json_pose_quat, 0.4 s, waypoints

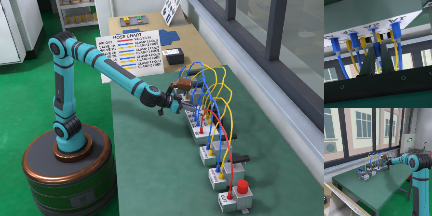R 895 -43 92, 78 44 -45, -49 87 0, 13. Base. Camera 1271 -1344 1001, -32 77 -55, 94 34 -7
{"arm": {"position": [0.895, -0.043, 0.092], "rotation": [0.506, -0.214, 0.825, 0.133], "gripper": 0.013}, "base": [0.000, 0.000, 0.000]}

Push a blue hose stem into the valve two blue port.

{"arm": {"position": [0.895, -0.043, 0.084], "rotation": [0.506, -0.213, 0.825, 0.134], "gripper": 0.000}}
